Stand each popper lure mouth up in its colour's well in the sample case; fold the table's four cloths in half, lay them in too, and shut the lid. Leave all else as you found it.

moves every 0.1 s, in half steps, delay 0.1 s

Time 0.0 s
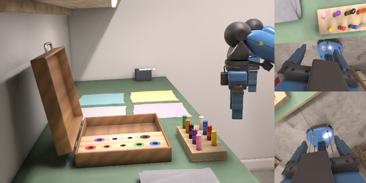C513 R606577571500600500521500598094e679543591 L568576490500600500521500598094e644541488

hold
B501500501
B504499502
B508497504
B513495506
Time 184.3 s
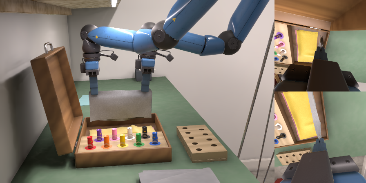C513 R501577573488599499493500600003e586531582 L451577570500600499493501600003e520518529

R503526488500500502500 L503526488
R503522484 L503522484
R503520480 L503520480
R501518476 L501520476
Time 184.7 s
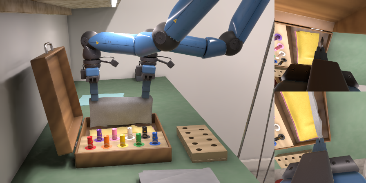C513 R501582570487599499493500600003e587532581 L451582567500600499493501600003e521520527

R503520474 L501520474
R503522472 L503522472
R503524470 L503524470
R504524468 L504526468
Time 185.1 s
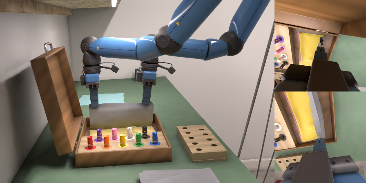C513 R501588564487599499493500600003e587532579 L452587560500600499493501600003e522522524

R504526468 L504528468
R504528468 L502528468
R504528468 L504528468
R504528468 L504528466
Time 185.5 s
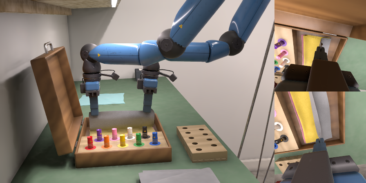C513 R502594557487599499493500600003e587531576 L452594553500600499493501600003e524525520

R504528468 L502528468
R504530468 L504528468
R504528468 L504528468
R503524470 L503526472
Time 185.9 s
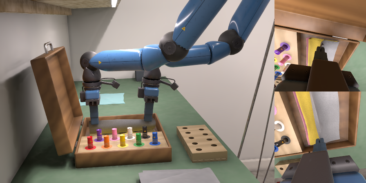C513 R503600550488599499493500600003e586530573 L453600546500600499493501600003e525527516

R503522474 L501524474
R503520478 L503520478
R503516482 L503516484
R502510490 L503510488
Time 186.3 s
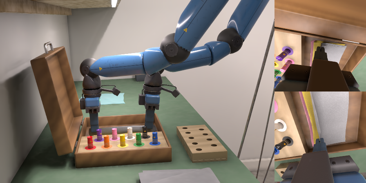C513 R503605545487599499493500600003e584528570 L453605541500600500493500600003e526528514

R500506494 L500506492
hold
hold
R502500500
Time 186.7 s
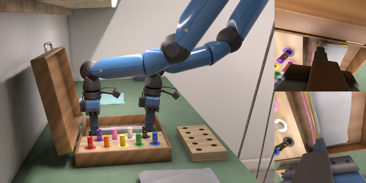C513 R503606544487599499493500600003e583528570 L453606540500600499493501600003e526528514

hold
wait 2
R500500500500500500517 L500500500502500500517
hold
hold
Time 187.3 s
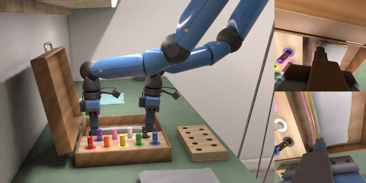C513 R503606544487599499493500600010e583528570 L453606540500600500492500600005e526528514

hold
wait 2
R502498498 L502498498
R500498496 L502496496
R500496492500500502500 L500496492
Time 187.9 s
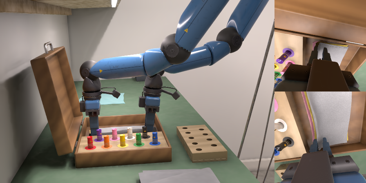C513 R503606544487599499493500600020e583528570 L453606540500600500493500600020e527528513

R501492488500500504500 L501494488
R503488486500500504500 L503488486
R501480488500500504500 L503480488
R500470494 L502472492
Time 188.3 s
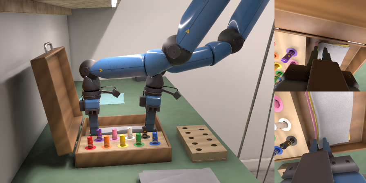C513 R503604541485599499493500600020e585529569 L453604538500600500493500600020e528530512

R500464500 L502464498
R500460510500498500504 L500458506498498500504
R501456526500496498500 L499456518498496500500
R500456540500494496509 L499456530500494500509
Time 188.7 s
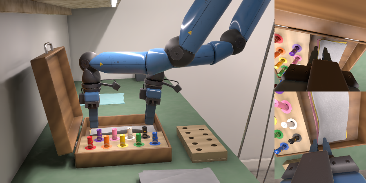C513 R503595542484599499491500600020e587530571 L453595538500600500492500600020e529530512

R500456550500492496500 L500456538500492500500
R499462560500488496510 L500460542500488500512
R499472570500486496500 L504470544500486498500
R498482578502482496503 L506480544500482498503
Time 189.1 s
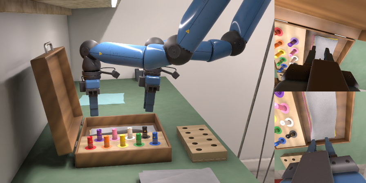C513 R503587554487599497484500599032e588532577 L454587546500600500484500599032e527528516

R498490584502478496500 L508490548500478500500
R498494588502476496503 L510496551500476500503
R498498590502476496500 L510498551500476500500
R496498592502476496503 L510496551502476500503
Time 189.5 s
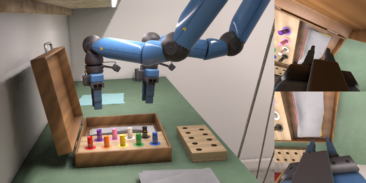C513 R503584573490599497468500595038e588532584 L456585557500600499468501595038e526526522

R494496592502476496500 L512496551502476500500
R494496590502474496500 L516498551500474500503
R494498590502474496500 L515496553500474500500
R492498588502476498506 L515496553500476500503
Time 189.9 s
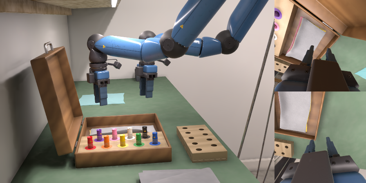C513 R502584593494600496450501587041e584530591 L459584568500600500450500587044e526524527

R490496588504476498500 L515496553500476500500
R490496588504476498500 L515496555500476500503
R490496588504476498500 L517498555500476500500
R490496588504476496505 L519496555502476500503
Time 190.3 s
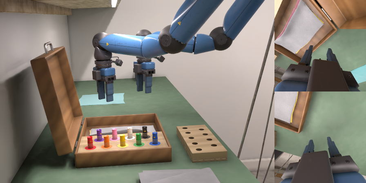C513 R500584613497600497435500576047e580526599 L462583580500600499435501576050e526520534

R488496586502476496500 L519496555502476500500
R486496583502476498503 L517496555500476500500
R488496580504476498500 L519496555500476500500
R489496564504482500500 L516496545500482500503
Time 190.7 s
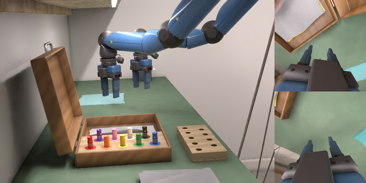C513 R497583632499600498422501562055e573518608 L466583593500600500422501562053e526516541

R494498542502488500500 L511498529500488500500
R497498522502494500500 L505498516
R498496508502498500500 L502498504502498500500
R500498500
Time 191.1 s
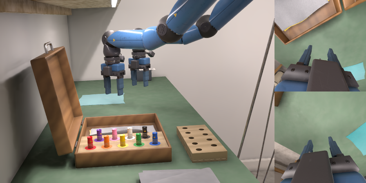C513 R496583640500600499417500556055e570515611 L468583599500600500417500556056e525513543

hold
hold
B500499500
B502495502
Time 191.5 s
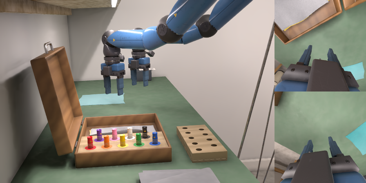C513 R496583640500600500417500555055e570515611 L468583598500600500417500556056e525513543

L502500500 B504489506
B506483509
B508478511
B510473513
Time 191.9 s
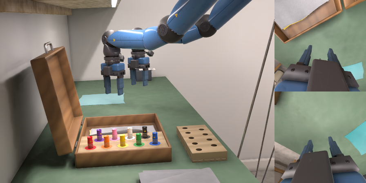C513 R495583643500600500416500554055e570515617 L468583600500600500416500554056e527514548

B512467516
B514462519
B515458522
B517454524
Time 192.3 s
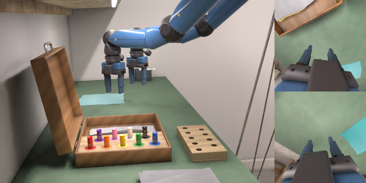C513 R493583652500600500413500549055e569515631 L468583609500600500413500549056e530514560

B519450526
B520446528
B521443529
B523440530
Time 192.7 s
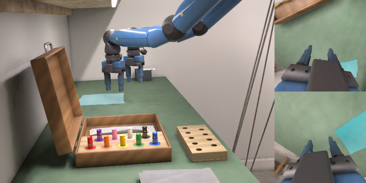C513 R488583665500600500409500542055e566515651 L467583619500600500409500542056e532514576

B524437532
B524435533
B525434534
B526434534
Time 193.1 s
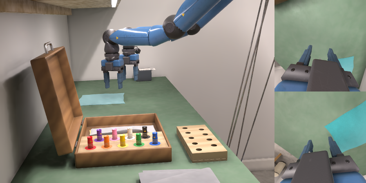C513 R481583681500600500406500533055e559515675 L465583634500600500406500533056e534514597

B526432535
B526432535
B526433534
B525434534
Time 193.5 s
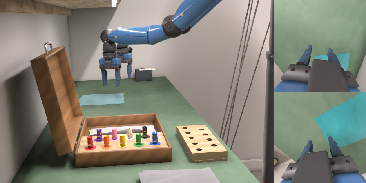C513 R472583697500600500403500523055e550515699 L461583648500600500403500523056e533514619

B524435533
B524436532
B523438531
B522442530
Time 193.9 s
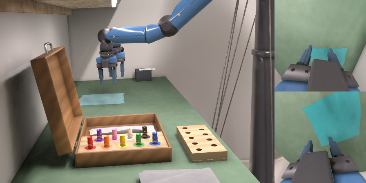C513 R462583711500600500401500513055e539515721 L455583661500600500401500513056e530514640

B521445529
B520448527
B518451525
B516456522
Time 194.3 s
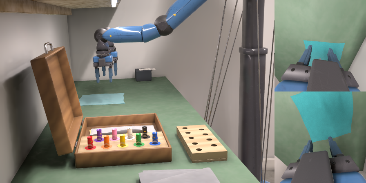C513 R451583722500600500400500504055e528515738 L449583672500600500400500504056e526514656

B514460520
B512465518
B511470516
B509476512
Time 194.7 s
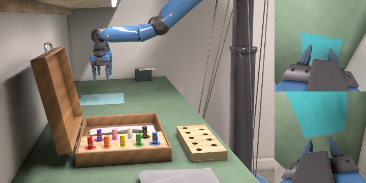C513 R444583729500600500400500498055e521515749 L445583679500600500400500498056e523514667

B507481509
B505486507
B503492504
hold
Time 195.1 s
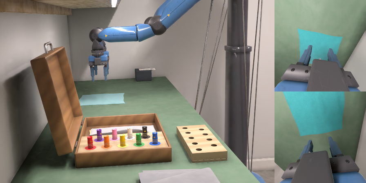C513 R440583732500600500400500495055e517515753 L443583682500600500400500495056e521514672

hold
hold
hold
hold
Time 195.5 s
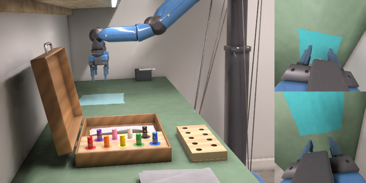C513 R441583732500600500400500495055e517515753 L443583682500600500400500495056e521514672

hold
R500502502 L500502502
R500510500e500510500 L500510500e500510500
R502524498e500526500 L502524498e500528500
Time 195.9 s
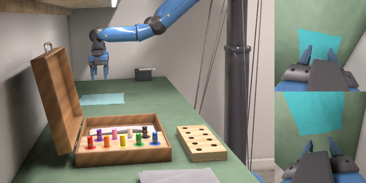C513 R440583733500600500400500495055e517516753 L443583683500600500400500495056e521514672

R502538498e500538500 L502538498e500538500
R500550500e498540500 L500550500e498538500
R498548500e498538500 L498550500e498538500
R500542502e500540500 L498542502e500540500
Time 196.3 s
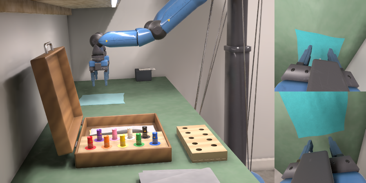C513 R441593732500600500400500495055e517524753 L443593682500600500400500495056e521523672

R500538500e500542500 L500536500e500540500
R502538500e500542500 L502538500e500542500
R502538500e500542500 L502540500e500542500
R500540500e500542500 L500540500e500542500
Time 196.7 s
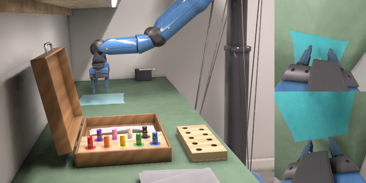C513 R440602732500600500400500495055e517533753 L443602682500600500400500495056e521532672

R500534500e500542500 L500534500e502544500
R500520500e502536500 L500520500e502536500
hold
L502498500
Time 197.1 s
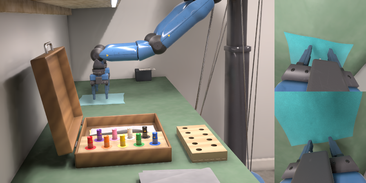C513 R440608732500600500400500495055e517540753 L443608682500600500400500495056e521539672

hold
hold
hold
R500504498 L500504498
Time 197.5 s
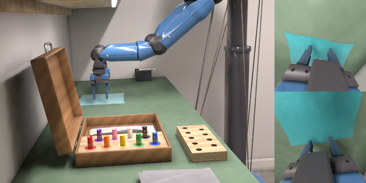C513 R441608732500600500400500495055e517540753 L443607682500600500400500495056e521539672

R502508496 L502508496
R502512494 L504512494
R504516492 L504516492500498500500
R502518490500498500500 L504518490
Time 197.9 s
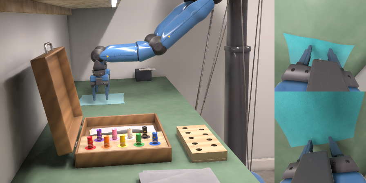C513 R441610731500600500400500495055e517540752 L443610681500600500400500495056e522539671

R502518492 L502518492
R502514496 L502516496
R500510500 L500510500
R500504500 L500506502
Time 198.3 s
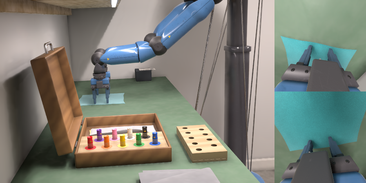C513 R441613730500600500400500494055e516539752 L444613680500600500400500495056e521539671

R500504500
hold
hold
R500504500500500500495 L502504502500500500494
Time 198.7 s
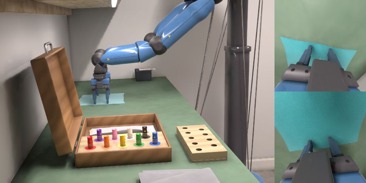C513 R441613730500600500400500494055e516538752 L444613680500600500400500494056e521539671

hold
hold
hold
R500504500500500500497 L500506500
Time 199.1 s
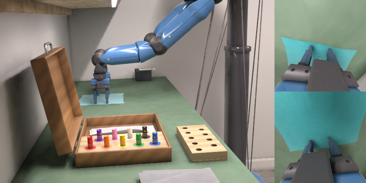C513 R441613730500600500400500495050e516538752 L444613680500600500400500494050e522539671

hold
R498504500500500500496 L500504500500500500494
hold
L500506500500500500497
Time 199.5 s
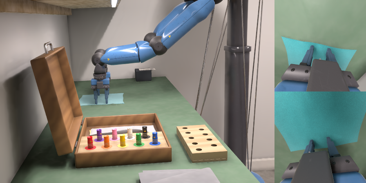C513 R441613730500600500400500495044e516538752 L444613680500600500400500494044e522539671

hold
R500504500500500500493 L500504500500500500496
hold
L498504500500500500497
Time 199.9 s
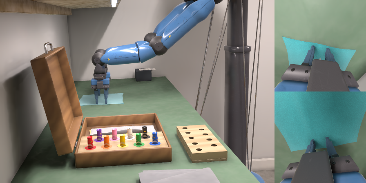C513 R441613730500600500400500495037e516538752 L444613680500600500400500494038e522539671

hold
R498504500500500500494 L500504500500500500496
hold
L500504500500500500497
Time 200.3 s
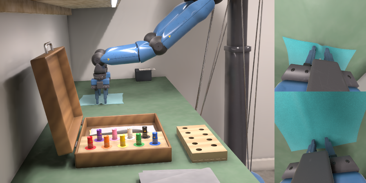C513 R441613730500600501400500495031e516538751 L444613680500600500400500494032e522539671

hold
R500504500498500500494 L500506500500500500496
hold
R500504500500500500497
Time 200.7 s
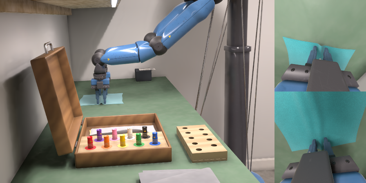C513 R441613730500600500400500495026e516538752 L444613680500600500400500494025e522539671

hold
R500504500500500500496 L500504500500500500493
hold
hold
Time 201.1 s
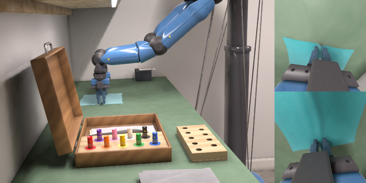C513 R441613730500600500400500495019e516539752 L444613680499600500400499494019e522539671

hold
R498504500500500500493 L500506500500500498494
hold
hold
hold
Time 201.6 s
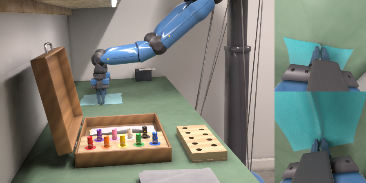C513 R441613730500600500400500495013e516538752 L443613680500600500400500494013e521538671

R500504500500500500496 L504506500500502500495
hold
R500504502500500500497 L502506500500500498500
hold
